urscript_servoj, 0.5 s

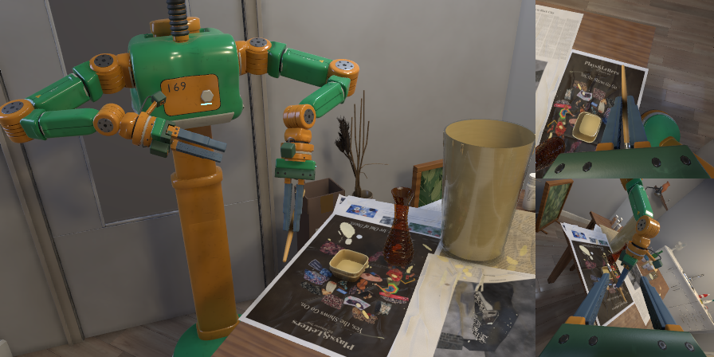R joints 60 62 -74 136 -100 24 -52, 318 25 309, 24 90 -37, 76 7 65, 56. L joints 69 57 -86 112 -119 57 35, 419 148 161, 39 -24 -89, -44 -90 5, 9. Torso joints 840. Camera 1212 -83 673, -88 21 -44, 26 96 -6
servoj([1.0524, 1.0828, -1.2937, 2.3786, -1.7432, 0.4244, -0.9089]) # right
rq_move(77) # right
servoj([1.1998, 0.9999, -1.4975, 1.9602, -2.0762, 0.9981, 0.6090]) # left
rq_move(226) # left
set_torso([0.840])

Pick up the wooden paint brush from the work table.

servoj([0.3643, 0.7500, -1.0839, 2.2856, -2.8139, 0.4195, -0.7577]) # right
rq_move(96) # right
servoj([1.3047, 0.7425, -1.4654, 1.7683, -2.0431, 1.2787, 0.8649]) # left
rq_move(255) # left
set_torso([0.841])
